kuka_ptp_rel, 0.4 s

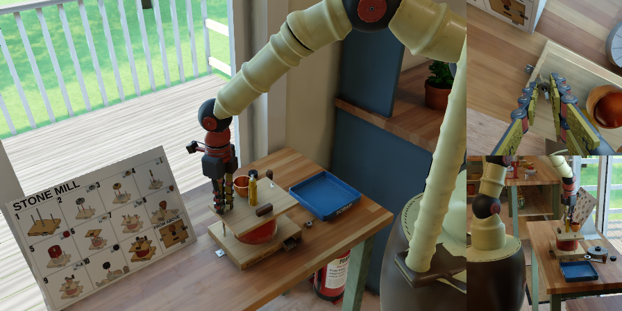R joints -61 22 32 82 0 44 -169, 333 538 151, 0 0 -100, 76 -65 0, 18. Torso joints 262. Camera -508 666 892, 81 -16 -56, -23 -97 -5

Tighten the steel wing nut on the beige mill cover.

PTP_REL {A1 0.02, A2 0.42, A3 -0.17, A4 -0.33, A5 -0.13, A6 0.41, A7 47.64}
GRIP(9.1)
